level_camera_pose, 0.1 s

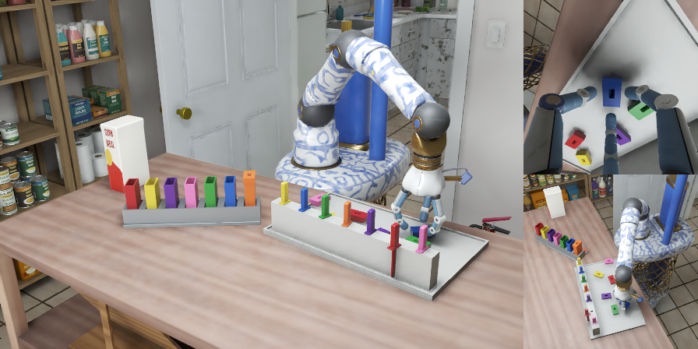R 336 601 1133, 0 100 9, -52 7 -85, 47, tips 0 -32 146, 27 16 146, -27 16 146. Base. Camera 1611, -1 38 92, 100 4 0
R584650533500600509448507415047t500500500i500500500m500500500 B500500500

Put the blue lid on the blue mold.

R584654533500600509448507415048m501500500
